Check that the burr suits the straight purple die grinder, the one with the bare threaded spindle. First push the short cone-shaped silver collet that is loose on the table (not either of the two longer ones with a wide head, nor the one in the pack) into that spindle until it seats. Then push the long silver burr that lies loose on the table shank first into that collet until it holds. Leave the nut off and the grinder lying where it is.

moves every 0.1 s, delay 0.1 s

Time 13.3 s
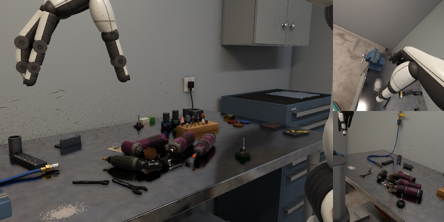C511 R459512388501600500408501462136t521485675i530648677m506649678r482650673l460647646e583481385

hold
Ri499500500m500498500
Ri497500500m500473498r500485502l500497502
Ri494500500m501437479r501441491l502469509
Ri493500499m502424446r502417458l509424494
R501499500m503447440r503432425l510415454
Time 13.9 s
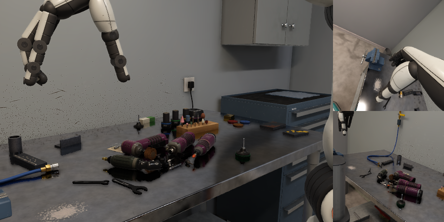C511 R459512388501600500407501462117t521484675i525648677m506598665r483605669l462625654e583481385

Rm502479458r502470436l506448436
Rm501496485l501487452
R500500500m500499491r501500492l500501482
Ri500501500m500500494r501500497l501501492
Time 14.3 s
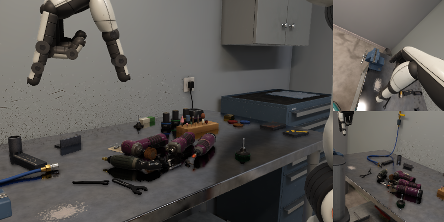C511 R459512388501600500407501462097t521484675i522643678m509562612r485557596l469554590e583481385

R501502506500501500500t500506501i500496500l501501495
R503506514500504500500t500511501i500490500
R505511526501507500500t500514501i500488500
R506515538502510500500t500513500i500489500
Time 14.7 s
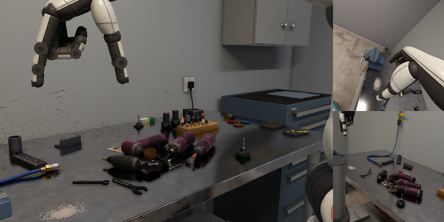C511 R460514392501600500406501466084t522493677i522635678m509562606r486557594l470555585e585481385

R507519547502512500500t499512500i499488500
R508520549502513500500t499512500i499488500
R508520549502513500500t500512500i500489500
R508520548503513500500t500511500i500489494
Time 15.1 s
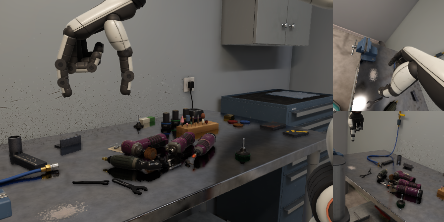C511 R462521409501600502402501481063t521507677i521621678m509562606r486557594l470555585e587481384

R507521548503512499500t501509499i501488488
R507520548503512499500t501509493i502488480
R507521549503513500500t500510486i502489485
R508521549503513500500t500507487i502490492
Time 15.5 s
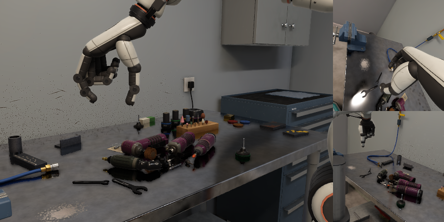C511 R466531433502600504400502502038t522523672i523602661m509562606r486557594l470555585e586481384

R508520549503513500500t500504491i501490498
R507520548503513499500t502507491
R507520549504513499500t502512493i500495500
R507520549504513500500i501495500
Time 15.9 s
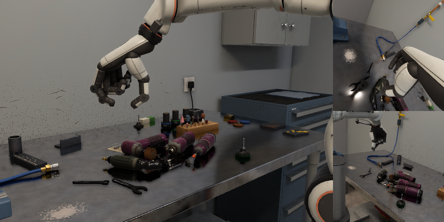C511 R470540455504600506402503521023t523532658i524592657m509562606r486557594l470555585e582481386

R507520548503513500500t501507498
R507521549503513500500
R507521549503513500500i500499500
R507520549504513500500t500502500
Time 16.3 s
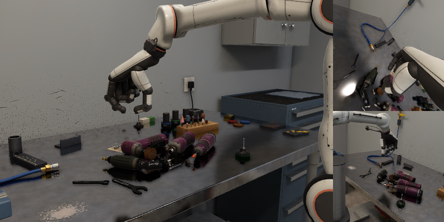C511 R473549476506600508408502540012t524542654i525588657m509562606r486557594l470555585e577481392

R507519548504512500500t500503500
R507519547503512500500t500501500
R506516539503510500500t500503499i500496498m500500498r500501499l500500499
R504512529503508500500t500502500i500499500m500500499r499500500l501500500
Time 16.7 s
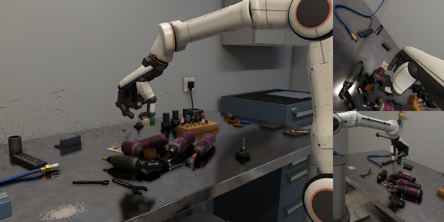C511 R477557494507599509416501554010t524544654i525588657m509562606r486557594l470555585e572483399

R502506516502505500500t500503500i500497499r500500499
Rt501505498i501495498m500500497r500500496l500501497
R500498500502500500500t500500501i500501500m500500501r500500501l500500501
Rt500499501r500500502l500500501
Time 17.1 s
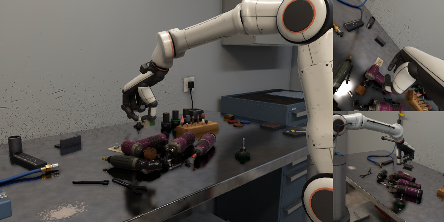C511 R478561503508599510421501561005t525547654i526584656m509562604r486557592l470556584e569484403

hold
hold
hold
R500499498
hold
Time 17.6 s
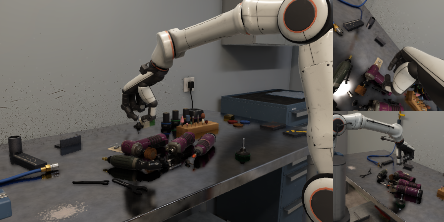C511 R478561503508599511420500560007t525546655i525587656m509562605r486557594l470556585e569484402

hold
R501499498
R506502496
R512505492
R520510487
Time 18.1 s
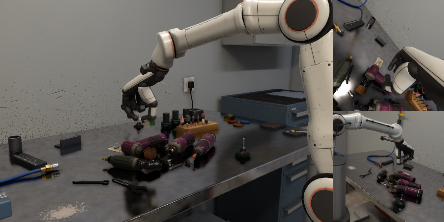C511 R479561502508599511420500560007t525546655i525587656m509562605r486557594l470556585e570483401

R526513483
R528516481
R529516480
R529516481
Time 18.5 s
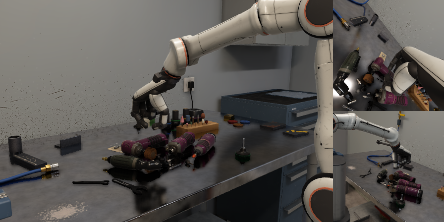C511 R489567496508599511420499560007t525546655i525587656m509562605r486557594l470556585e577481394

R528515481
R522512485
R515507491
R507503496
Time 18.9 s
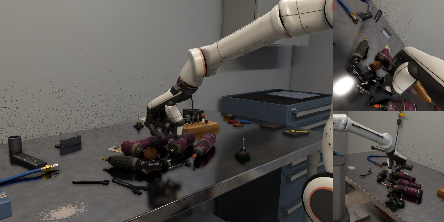C511 R500573488507599512420499560007t525546655i525587656m509562605r486557594l470556585e584481385

R501501498
hold
hold
R500504499
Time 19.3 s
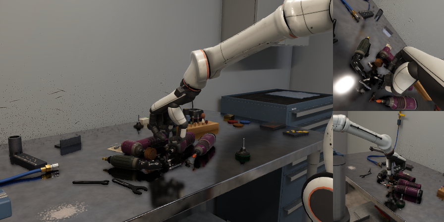C511 R502574487508599511420500560007t525546655i525587656m509562605r486557594l470556585e585481384

R500509499
R499516499
R498520498
R499521498500500499500
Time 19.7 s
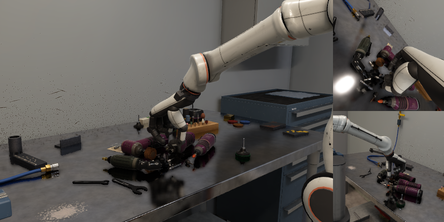C511 R502578487508599511420500560007t525546655i525587656m509562605r486557594l470556585e584481385

R500517499
R500513499
R500509499
R500505500
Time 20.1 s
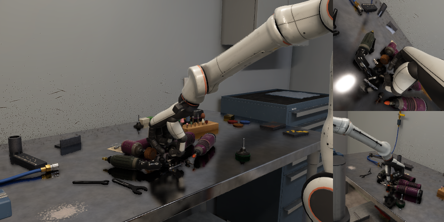C511 R501586486509599511420501560007t525546655i525587656m509562605r486557594l470556585e582481388

R500502500
hold
R500500499
hold
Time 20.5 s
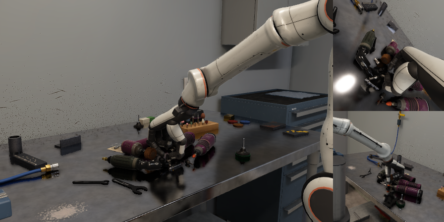C511 R501587486509599511420501560007t525546655i525587656m509562605r486557594l470556585e582481388

hold
hold
Rt500504500i500498500
Rt500506500i500496500
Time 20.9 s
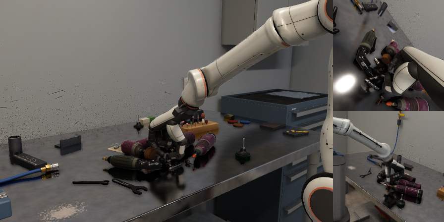C511 R501587486509599511420501560007t525546655i525587656m509562605r486557594l470556585e582481388

Ri500495500
Rt500503500i500495500
Rt500502500i501495500
Rt500502500i501495500
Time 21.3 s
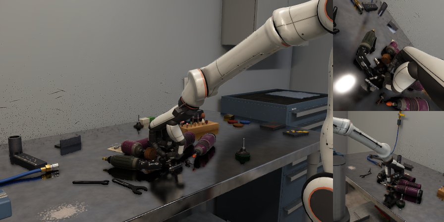C511 R501587486509599511420501560000t525552655i526582657m509562605r486557594l470556585e582481388

Rt500503500i501495500
Rt500500499i500499499
Rt500502498i500498498m500500498r500500497l500500498
Rt500503498m500500495r500500496l501500496
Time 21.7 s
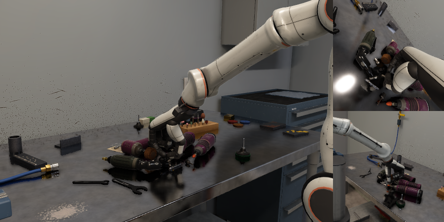C511 R501587486509599511420501560000t524553655i526579657m509562605r486557594l470556585e582481388

Ri500497499r500500496l501501496
Rm500500495r500500496l501501496
Rm500500496r500500496l501501497
Rt501503499m500500496r500500496l500501497
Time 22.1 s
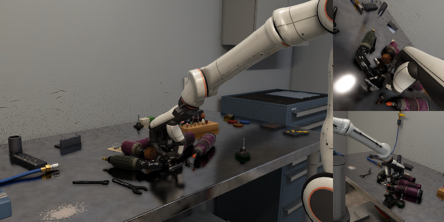C511 R501587486509599511420501560000t524553654i526578657m509562598r486557588l470557579e582481388

Rm500500496r500501496l500501497
Ri501497499m500500496r499501496l500501497
R500498499
R500495499m500501497r499502498l500501498
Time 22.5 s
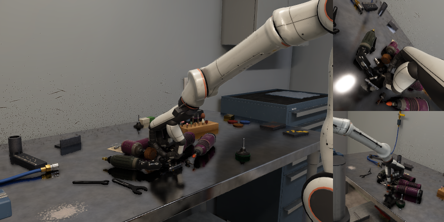C511 R501587486509599511420501560000t525554654i526578657m509562594r486558583l470558575e582481388

R500489500
R501484499
R502479496499500501500
R503477492498498501500
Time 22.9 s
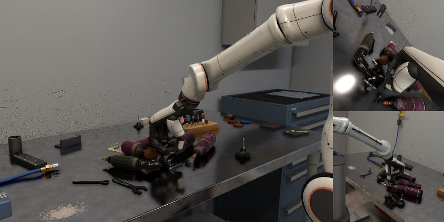C511 R501582486509599511420500560000t525554654i527578657m509563591r486559582l469559574e583481386

R508480481495495503500
R512487470492492504500
R514494466489490506500
R514500466487489506500
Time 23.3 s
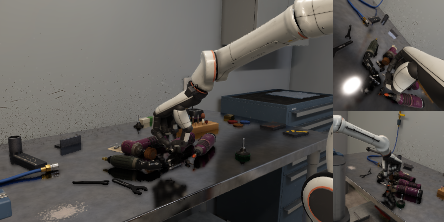C511 R505575476503600503415501553000t525554654i527578657m509563591r486559582l469559574e588481379

R512505470486490506500
R511507474485490506500
R510509476484489505500
R510510476483489505500
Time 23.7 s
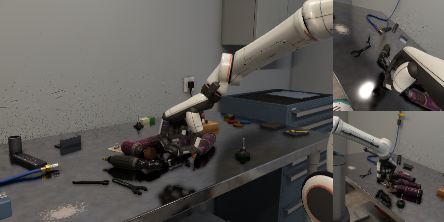C511 R510577461494598481407501537000t525554654i527578657m509563591r486559582l469559574e588481377

R509511477484490505500
R509511479486491505500
R506513484489493503500
R504515490493496502500
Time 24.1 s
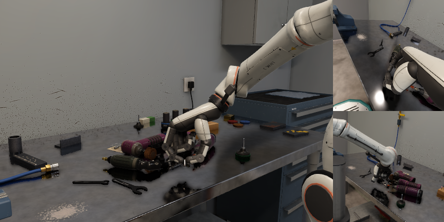C511 R513582451490592462403500525000t525554654i527578657m509563591r486559582l469559574e585481384

R502516495496498501500
R501514498
R500511500499500499500
R500508500i500496498r500501499
